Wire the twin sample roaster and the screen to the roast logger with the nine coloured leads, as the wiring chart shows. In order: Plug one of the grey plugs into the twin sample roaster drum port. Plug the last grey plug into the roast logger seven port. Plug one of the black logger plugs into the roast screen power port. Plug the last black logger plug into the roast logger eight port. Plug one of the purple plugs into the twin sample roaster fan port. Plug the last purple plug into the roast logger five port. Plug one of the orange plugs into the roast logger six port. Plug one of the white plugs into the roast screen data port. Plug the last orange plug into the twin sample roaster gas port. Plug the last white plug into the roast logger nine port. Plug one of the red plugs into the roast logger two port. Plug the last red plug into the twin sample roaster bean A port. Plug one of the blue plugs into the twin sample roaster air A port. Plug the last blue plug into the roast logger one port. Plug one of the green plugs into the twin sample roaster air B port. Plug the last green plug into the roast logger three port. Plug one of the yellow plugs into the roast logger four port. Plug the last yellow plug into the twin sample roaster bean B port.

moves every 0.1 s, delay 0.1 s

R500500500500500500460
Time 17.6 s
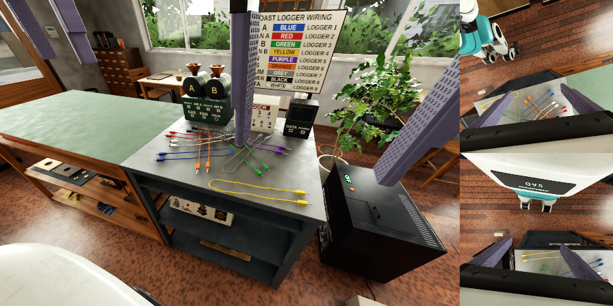C538 R520526285500600500410500544128e573473235 L422511340500600500410500544128e400479277 E527538

R507504497500505500460
R519509492499513501460
R526512489498517502500
R528513488498518501460e522501483
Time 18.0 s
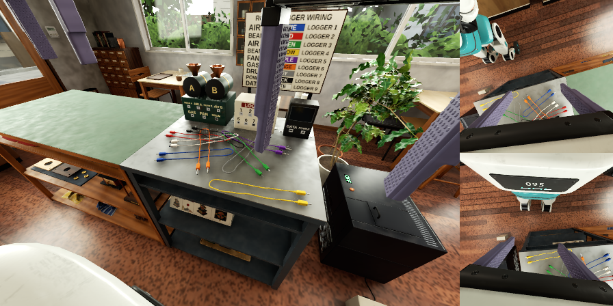C538 R525529283499600499417500556105e577474233 L422511340500600500410500544128e400479277 E527538

R527513489498518501460e520501481
R526512488498518501460e521503481
R527512488498518501474e521504481
R527513489498518502500e520505480
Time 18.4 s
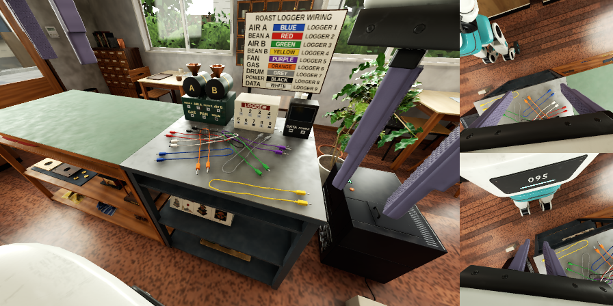C538 R537535278497600497436500577028e587475225 L422511340500600500410500544128e400479277 E527538

R527513489499518502500e520506479
R527513489499518501500e520507478
R527513488499518501500e522511481
R527513488499518502500e526517483
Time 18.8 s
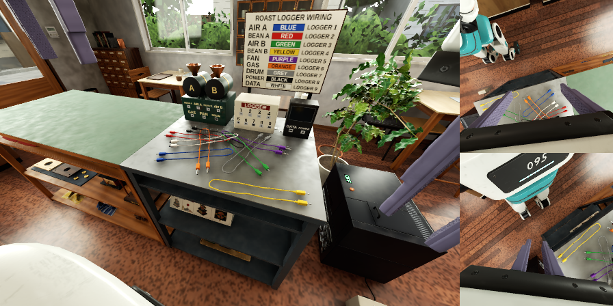C538 R549541273493600497460500592029e597477215 L422511340500600500410500544128e400479277 E527538

R527513489499518502500e524517482
R527513489499518502500e524520482
R527512489499518501500e523522481
R527513489499518501500e519520478
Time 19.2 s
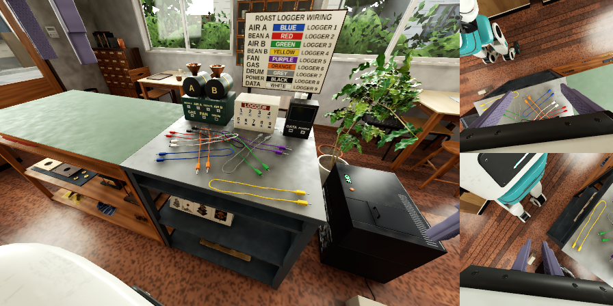C538 R561547268488599499487500599029e608486207 L422511340500600500410500544128e400479277 E527538

R527513488500518502500e518522477
R527513488500518502500e520526478
R527513488500518501500e517526478
R527513489500518501500e515529479
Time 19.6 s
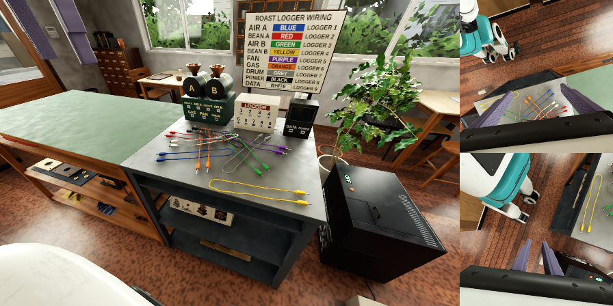C538 R573553263485599502515500599029e617497197 L422511340500600500410500544128e400479277 E527538

R527513489500518502500e513531478
R527513489500518502500
R527513488500518501500
R527513489501518501500
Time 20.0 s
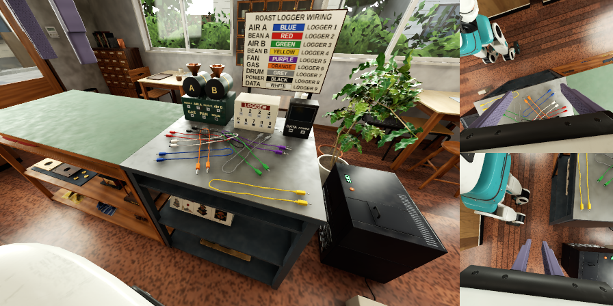C538 R585558258483598507542500591029e623510186 L422511340500600500410500544128e400479277 E527538

R527513489501518501500
R527513488501519501500
R527513488501519501500
R527513489501518501500
